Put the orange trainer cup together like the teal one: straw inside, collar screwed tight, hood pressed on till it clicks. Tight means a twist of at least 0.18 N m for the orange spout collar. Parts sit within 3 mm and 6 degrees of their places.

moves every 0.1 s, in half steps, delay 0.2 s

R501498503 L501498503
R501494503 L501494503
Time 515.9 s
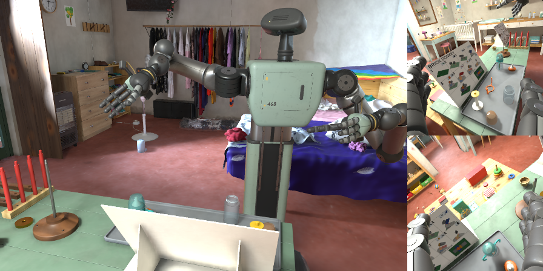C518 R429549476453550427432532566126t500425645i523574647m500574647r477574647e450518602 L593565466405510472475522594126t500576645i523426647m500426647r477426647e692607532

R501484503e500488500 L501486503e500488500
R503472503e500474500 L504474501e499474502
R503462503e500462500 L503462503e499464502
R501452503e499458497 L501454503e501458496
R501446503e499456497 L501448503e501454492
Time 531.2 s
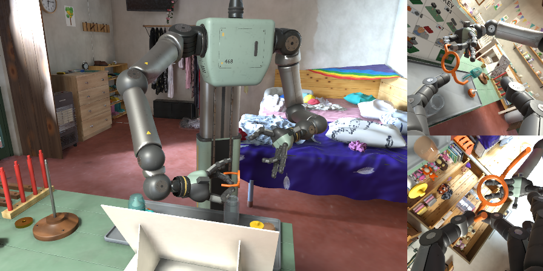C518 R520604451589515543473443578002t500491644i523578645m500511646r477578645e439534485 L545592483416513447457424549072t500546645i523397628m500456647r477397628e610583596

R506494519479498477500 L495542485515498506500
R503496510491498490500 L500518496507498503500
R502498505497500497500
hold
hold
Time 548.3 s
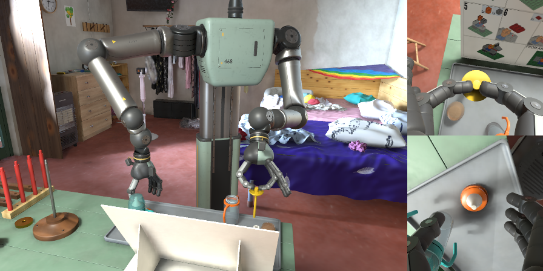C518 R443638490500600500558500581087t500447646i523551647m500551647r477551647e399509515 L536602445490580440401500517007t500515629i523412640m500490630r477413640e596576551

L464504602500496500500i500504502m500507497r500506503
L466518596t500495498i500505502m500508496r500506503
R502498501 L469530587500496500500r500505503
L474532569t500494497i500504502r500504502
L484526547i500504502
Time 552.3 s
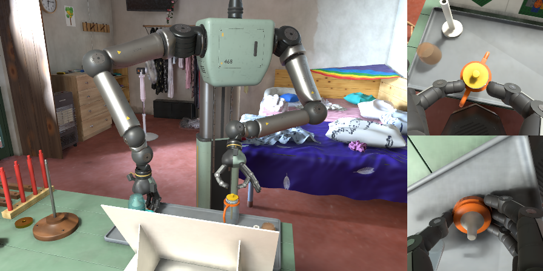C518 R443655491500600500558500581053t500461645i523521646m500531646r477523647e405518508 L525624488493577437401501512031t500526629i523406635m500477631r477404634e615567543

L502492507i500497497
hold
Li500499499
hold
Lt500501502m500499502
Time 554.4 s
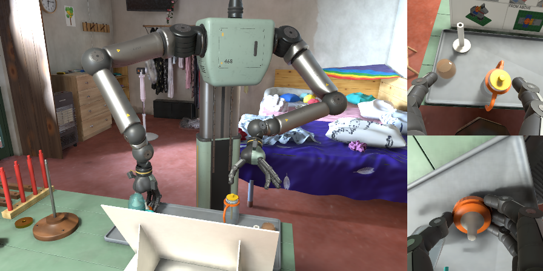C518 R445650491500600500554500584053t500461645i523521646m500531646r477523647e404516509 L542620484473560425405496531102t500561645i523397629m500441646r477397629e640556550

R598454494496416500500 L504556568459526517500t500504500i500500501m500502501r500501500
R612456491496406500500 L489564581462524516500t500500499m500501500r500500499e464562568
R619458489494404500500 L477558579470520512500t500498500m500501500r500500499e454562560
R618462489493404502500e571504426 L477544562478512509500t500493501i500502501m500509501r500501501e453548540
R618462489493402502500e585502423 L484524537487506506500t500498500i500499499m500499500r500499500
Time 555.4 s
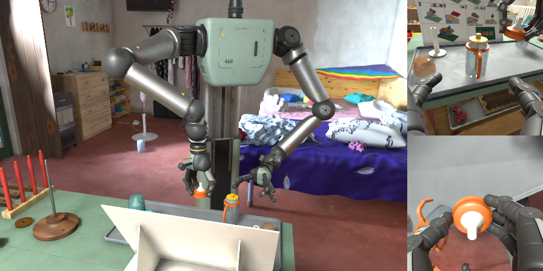C518 R502627485505599491412509547053t500461645i523521647m500531647r477523647e439515479 L542638506443518420418500558097t500558645i523399631m500444647r477398630e632571569

R576492492494438504500e578494474 Lr500498498
R552502494495456502500
R524508498496478500500
R506508502498494499500
R499504502
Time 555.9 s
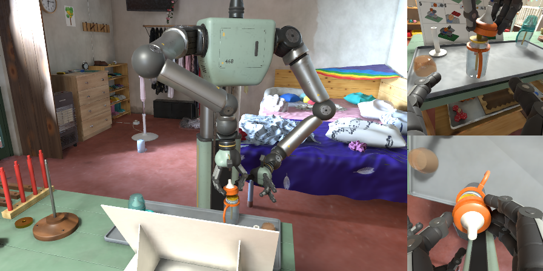C518 R524625483508599489401506488053t500461645i523521647m500531647r477523647e457514472 L543638506443518420418500558097t500558645i523398629m500443647r477399631e632571569

R499502502500500500500
hold
hold
R498500499498500499500t500515498i500493498m500493499r500491497 L497500497t500498500m500501500r500498498
R496504499496500500500t500518497i500492497m500491498r500489496 L492502493t500495500m500504500
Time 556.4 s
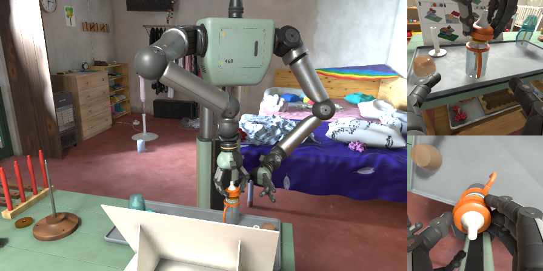C518 R524626483508599489401506487053t500461645i523521647m500531647r477523647e458515472 L542638506443518420418500558097t500558645i523398629m500443647r477399631e632571569

R496508499495500502500 L483504483
R496508499496500500500 L478506474m500504500r500498498
R499506497i500492498 L472508466m500504500
R501504498 L468508460t500498500m500504500
R503504499503500503500 L469508458t500498500m500505500e465510474
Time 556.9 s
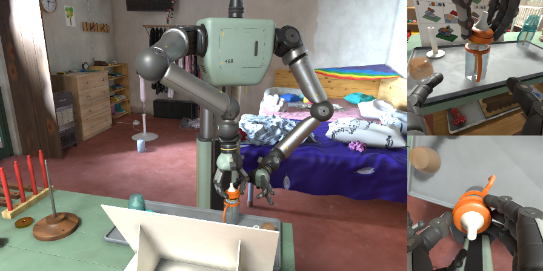C518 R523628482507599485401505486052t500461645i523520646m500531646r477523646e458516473 L539640501443518420418500558089t500554645i523398629m500447647r477400631e628572566

R503502499507500505500 L469508458t500497500m500505500e464508471
R503504499511500506500 L469508458t500496500m500505500
R503506499512500509500 L469508456m500505500
R500504500512500509500 L472506462t500496500m500505500
R499502502509500505500 L477504470m500505500
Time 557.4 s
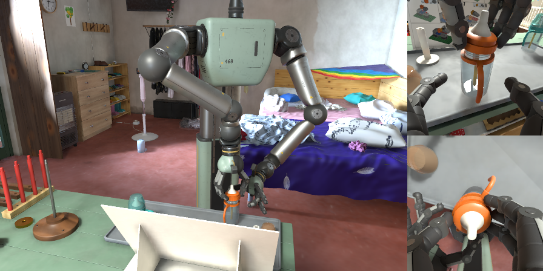C518 R524630481503600491401502487052t500461645i523520647m500531646r477523646e462517472 L530643489443517420418500558080t500551645i523398629m500454647r477400632e618575560

R501502503505500504500 L484504479t500496500m500505500
R501500503 L489502489m500505500
Lt500496500m500505500
Lt500496500m500505500
Lt500496500m500505500
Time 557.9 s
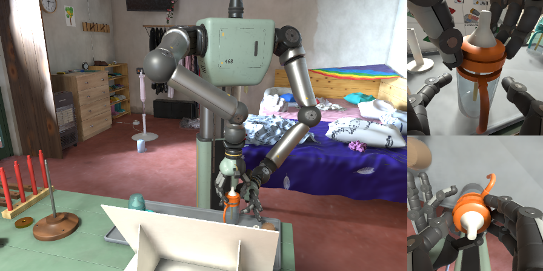C518 R524630481499600497401499487052t500461645i523520647m500531646r477523646e464517472 L525644483443518420418500558069t500547645i523398629m500461647r477400632e613576558

Lt500495500m500505500
Lt500495500m500505500
Lt500495500m500505500
R499500502 Lt500495500m500505500
Lt500499500m500501500
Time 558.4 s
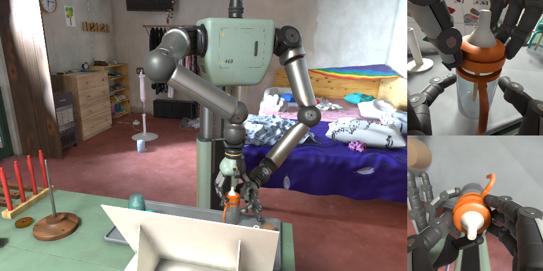C518 R524630481499600497401499487052t500461645i523520647m500531646r477523646e464517472 L525644483443518420418500558056t500541645i523398629m500467647r477400632e613576558

R499500502 Lt500494500i500502502m500510498r500499499
Lt500487498i500506505m500520494r500502501
Lt500482497m500528491r500505504
Li500506505m500526492r500506505
Lt500481496i500506505m500526492r500505504
R499500502503500499500t500516498i500494499m500493499r500491498 L499498502i500506505r500503502
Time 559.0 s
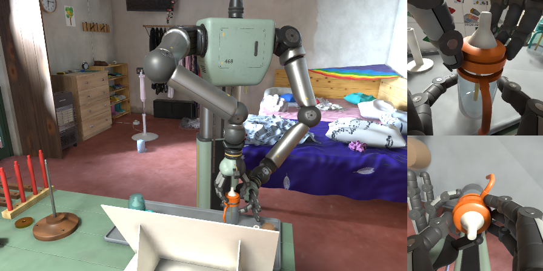C518 R524631481499600497401499487052t500461645i523520647m500531646r477523646e464517472 L525644483443518420418500558051t500539645i523403633m500470646r477406636e613576558

R499502502503510499500t500515498 Li500507505r500503502
R499502502503526499500t500514498r500492498 Lm500526492
R499502502503550497500i500494498m500493499 Lr500502501
R499502502501578498500i500495498 Li500503502r500503502
R499502504500598500500t500513498m500494499
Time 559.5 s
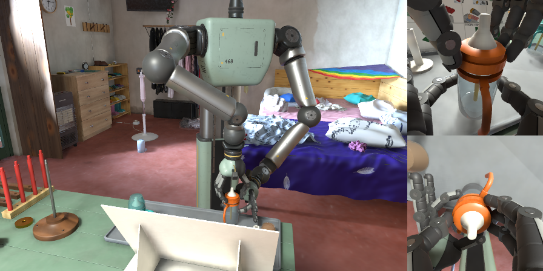C518 R523631481500600499400500500052t500461645i523520647m500531646r477523646e462519472 L525644483443518420418500558051t500539645i523411640m500470646r477410639e613576558

R500502504500606500500e491522507 Li500503502r500503502
R502502505498606499500 Li500501500r500501501
R502502505498608499500
R502502505498610499500
R503500503500608500500 Li500503502r500498499
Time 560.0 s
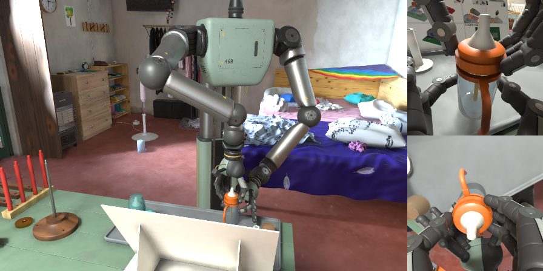C518 R524631482500600500440500580053t500461645i523521647m500531646r477523646e459525475 L525644483443518420418500558051t500539645i523414642m500470646r477413642e613576558

R503500503500608500500 Li500505503
R504502501498608499500e496520509
R504502501498608499500 Li500502501
R504500501498608499500
R504502501499606502500e505514504
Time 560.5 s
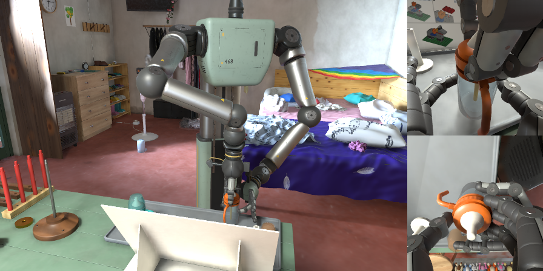C518 R525631482500600500537499593053t500461645i523521646m500531646r477523646e457531478 L525644483443518420418500558051t500539645i523418644m500470646r477412641e613576558

R504502500499608502500e510500497
R503500499498606499500
R503502499498606499500e503500499
R501502498500606500500e508496497
R501500496500608500500
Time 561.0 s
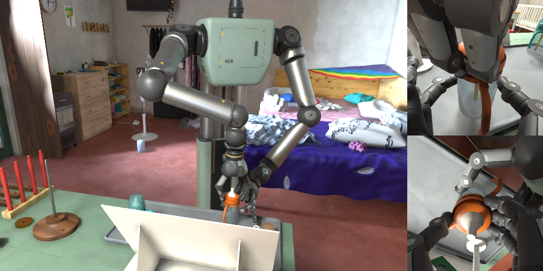C518 R525632482501600500598499518053t500461645i523521646m500531646r477523646e457533478 L525644483443518420418500558051t500539645i523418644m500470646r477412641e613576558

R501502498500608500500e504500500
R499502497500606500500
R499500497500606500500e499510504
R498502499500606500500
R498502499500590500500
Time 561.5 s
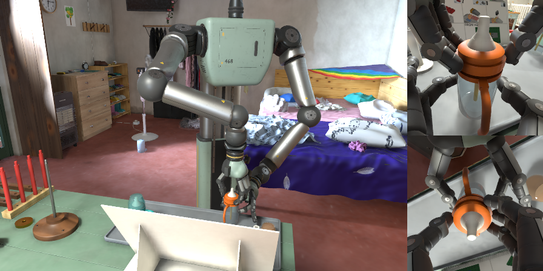C518 R526632481500600500568500426053t500460645i523520646m500531646r477523646e457534479 L525644483443518420418500558051t500539645i523418644m500470646r477412641e613576558

R497500501500564500500 L501498503
R499500502499538502500
hold
R501500503500502500500
hold
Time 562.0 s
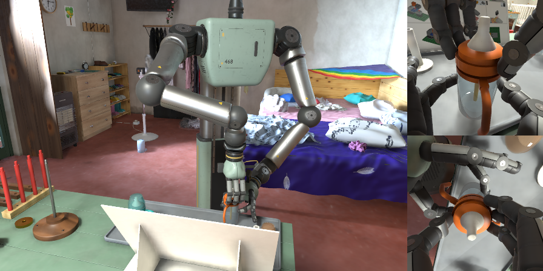C518 R525632480500600500512500401053t500460645i523520646m500531646r477523646e456537480 L525644483443518420418500558051t500539645i523418644m500470646r477412641e613576558

hold
R499502502500500500500t500507499i500498499m500497499r500496499
Rt500499500i500499500m500499500r500499500
Ri500501500m500501500r500501500
Ri500501500r500501500
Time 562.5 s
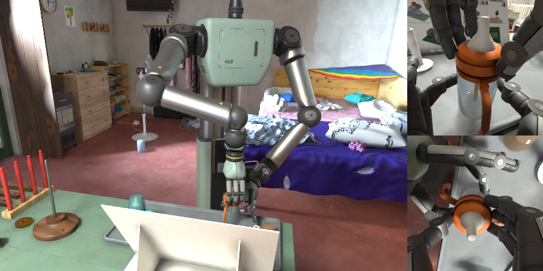C518 R525632480500600500511500401054t500459645i523521646m500531646r477523646e456537480 L525644483443518420418500558051t500539645i523418644m500470646r477412641e613576558

Rt500499500i500502500m500502500r500502500
R501500503500496500500i500502500m500502500r500502500
R501498503500478500500t500495500i500506500m500505500r500505500
R503498503498456499500t500492500i500514500m500509500r500512500
R503498503498426499500t500493500i500516500r500515500e508482490
R502496505500402500500t500496500i500515500r500513500
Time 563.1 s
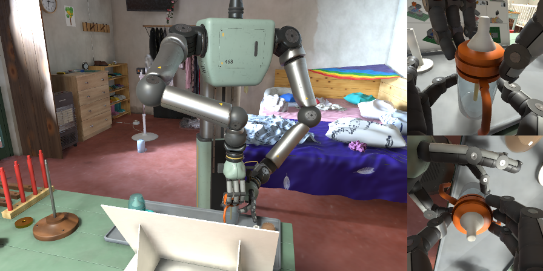C518 R525632480500600500523500403060t500456645i523525646m500534646r477527647e456537480 L525644483443518420418500558051t500539645i523418644m500470646r477412641e613576558

R504496506502392501500t500499500i500509500
R502498507500390500500t500502500
R500498504500388500500t500503500e511476487
R500498506500388500500
R500498506500388500500t500503500
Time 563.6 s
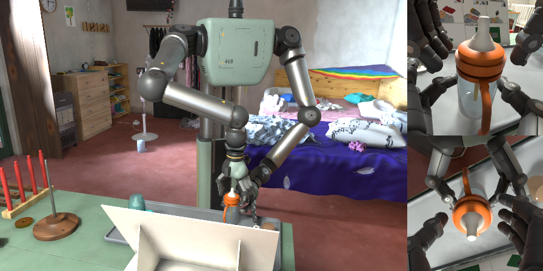C518 R526632481501600500592499460072t500452645i523541647m500541646r477541647e458531477 L525644483443518420418500558051t500539645i523418644m500470646r477412641e613576558

R497498507499388502500t500503500e512476490
R498498506499388502500t500503500e513472488
R497498503500388500500
R497498503502388501500
R497498503500388500500e512472490
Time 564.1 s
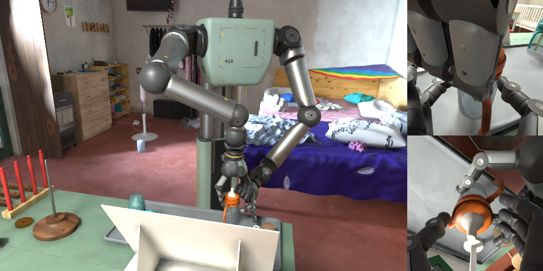C518 R525632482500600500580500561068t500456645i523541647m500541646r477541647e461524474 L525644483443518420418500558051t500539645i523418644m500470646r477412641e613576558

R496498500500390500500
R496498500500390500500
R497498501500388500500
R497498501500388500500e521470491
R496496499500388500500
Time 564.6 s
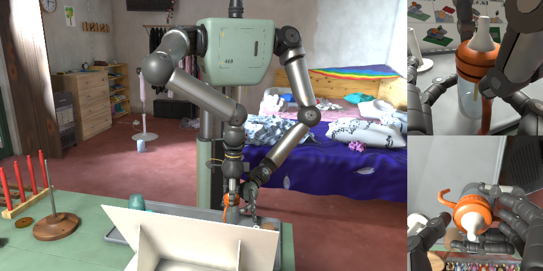C518 R524632482500600500487500599067t500456645i523541647m500541646r477541647e464517472 L525644483443518420418500558051t500539645i523418644m500470646r477412641e613576558

R497496497500388500500
R498498499500388500500e511490498
R501498498500388500500e504498500
R501498498500388500500e500500500
R501498498500388500500e504498500
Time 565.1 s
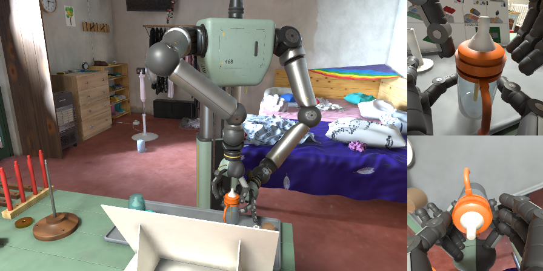C518 R523632481500600500407500537067t500456645i523541647m500541646r477541647e467512470 L525644483443518420418500558051t500539645i523418644m500470646r477412641e613576558

R501498498500388500500e502504501
R503498499498396499500
R502498501498418499500e502502501
R502498501500444500500
R499500502500472500500e502504501
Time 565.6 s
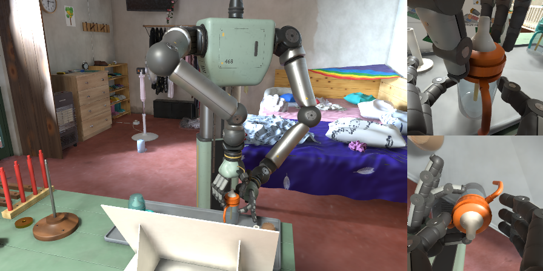C518 R524631480501600500419500442067t500456645i523541647m500541646r477541647e467511470 L525644483443518420418500558051t500539645i523418644m500470646r477412641e613576558

hold
R501498503
hold
hold
hold
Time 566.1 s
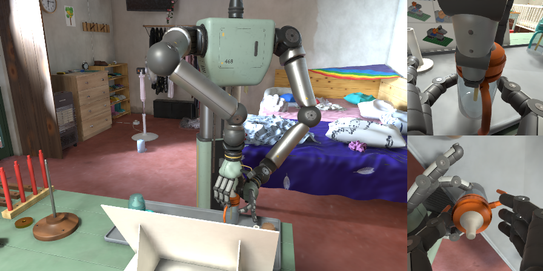C518 R524631480501600500431500428067t500456645i523541647m500541646r477541647e467512470 L525644483443518420418500558051t500539645i523418644m500470646r477412641e613576558

R499498502t500504500i500496500m500496500r500496500
Rt500505500i500495500m500495500r500495500
Rt500505500i500495500r500495500
Rt500500501i500495500m500495500r500495500
Rt500499500i500495500m500495500r500495500
Ri500495500m500495500r500495500
Ri500495500m500495500r500495500
Ri500495500m500495500r500495500
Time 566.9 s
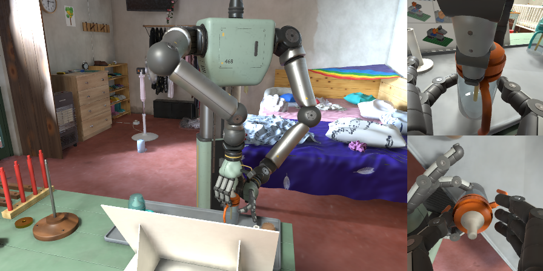C518 R524631480501600500431500428058t500458645i523534647m500534646r477534647e467512470 L525644483443518420418500558051t500539645i523418644m500470646r477412641e613576558

Ri500495500m500495500r500495500
Ri500495500m500495500r500495500
Ri500495500m500501500r500495500
Ri500495500r500495500
Ri500495500r500495500
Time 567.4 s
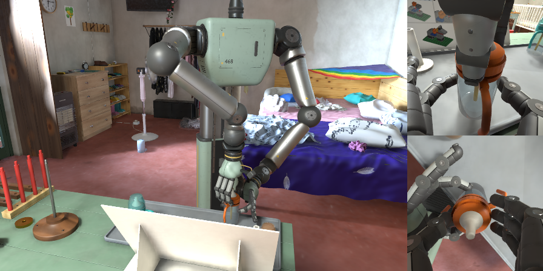C518 R524631480501600500431500428055t500457645i523528647m500530647r477528647e467512470 L525644483443518420418500558051t500539645i523418644m500470646r477412641e613576558

R501498503500502500500i500495500r500495500
R499498502500512500500i500495500r500495500
R499498502500526500500i500495500r500500499
R499500504500554500500i500495500r500501500
R499500504500580500500t500502500i500499500m500499500r500498500
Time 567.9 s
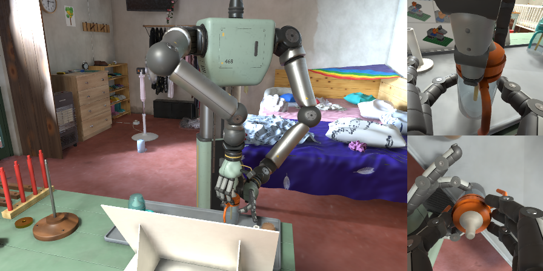C518 R524631480500600500426500432056t500457645i523521647m500531647r477523647e466512471 L525644483443518420418500558051t500539645i523418644m500470646r477412641e613576558

R498500506500594500500t500506500i500499499m500497500r500494499
R498500506500604500500t500511499i500497498m500495499r500493498
R500500506500608500500t500512498i500496498m500495499r500492498
R500500506500606500500t500512499i500495499m500495499
R500500506500606500500m500495499r500492498
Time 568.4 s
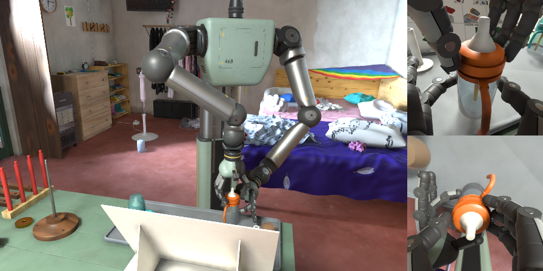C518 R523632481500600500400500508053t500459645i523519646m500530646r477523647e461519473 L525644483443518420418500558051t500539645i523418644m500470646r477412641e613576558

R502500507500608500500t500511499
R502500505500608500500e493522508
R502500505499606502500
R505500504499606502500
R505502504498608499500
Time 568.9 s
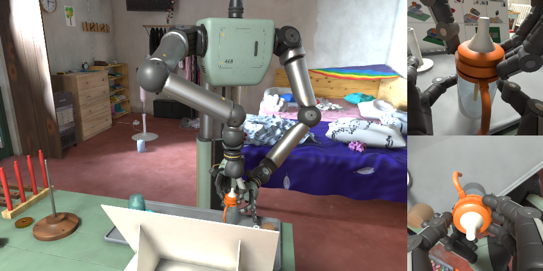C518 R524632482501600500453500588053t500459645i523519646m500530646r477523647e458526475 L525644483443518420418500558051t500538645i523418644m500470646r477412641e613576558

R503502503498608499500
R504502501500606500500e499518508
R504502500500606500500
R504502500500606500500
R504502500498606499500e504504500
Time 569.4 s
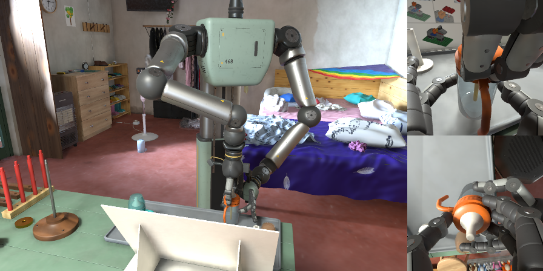C518 R525632482500600500550500586053t500459645i523519646m500530646r477523647e457532478 L525644483443518420418500558051t500538645i523418644m500470646r477412641e613576558

R503502497498608499500
R501502496500608500500e504504501
R501502498500606500500e508496497
R500502496499606502500
R500502496500608500500e502502501
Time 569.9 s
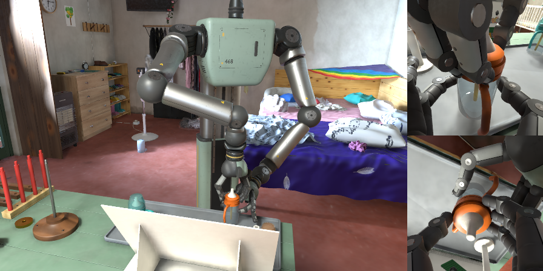C518 R526632482501600500600499503053t500459645i523519646m500530646r477523647e457533478 L525644483443518420418500558051t500538645i523418644m500470646r477412641e613576558

R497502497498608499500e500498500
R497502497498606499500
R496502499500602500500
R494502498500594500500e495512507
R496502500500572500500
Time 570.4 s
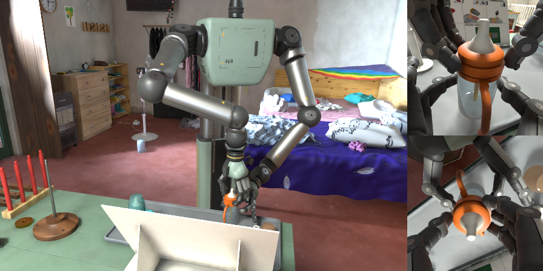C518 R526632481501600500556500417053t500459645i523519646m500530646r477523647e457536480 L525644483443518420418500558051t500538645i523418644m500470646r477412641e613576558

R496502500499548502500
R497502503499524502500i500501500r500489497
R497502503
hold
hold
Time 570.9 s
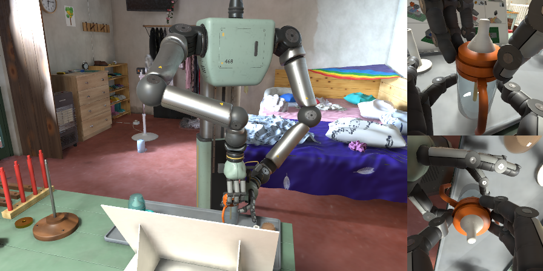C518 R526632480500600500512500401052t500460645i523515645m500530646r477524647e456537480 L525644483442518420419500559051t500538644i523418644m500469647r477412641e613576558

Lt500485498i500501500m500524493r500500499
Lt500497503i500503501m500506501r500501501
Lt500517505i500505502m500483504r500506503
Lt500531502i500506503m500471503r500509504
Lt500534498i500506502m500464499r500507503
Lm500474496r500505501
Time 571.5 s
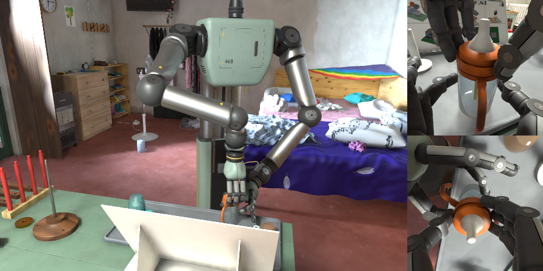C518 R525632480500600500512500401052t500460645i523516646m500530646r477524647e456537480 L525644483442518420419500558064t500545648i523421645m500463650r477417643e613576558

Lm500483496r500504501
Lm500489497
hold
hold
Rt500505500m500497500r500494499 L505498508t500497500i500504500m500504500r500504500
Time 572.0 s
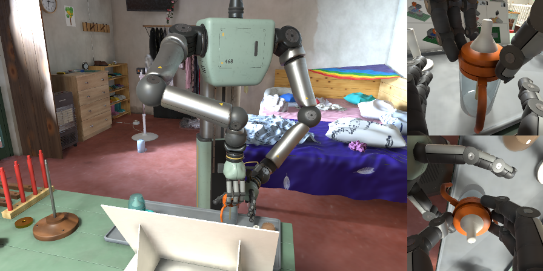C518 R525632480500600500511500401052t500460645i523516646m500530646r477524647e456537480 L525644483443518420418500558126t500574645i523426647m500428647r477425646e613576558

Rt500499500m500499500r500499500 L511496517t500493500i500507500m500508500r500508500
Rm500501500r500501500 L522492532t500490500i500510500m500511500r500510500e525494507
Ri500501500m500501500 L532490546t500489500i500510500m500511500r500511500e536492512
Rt500499500i500502500m500502500r500501500 L539486555t500491500i500511500m500511500r500511500e543490521
Ri500503500r500501500 L546486560t500492500i500511500m500511500r500511500e550488525
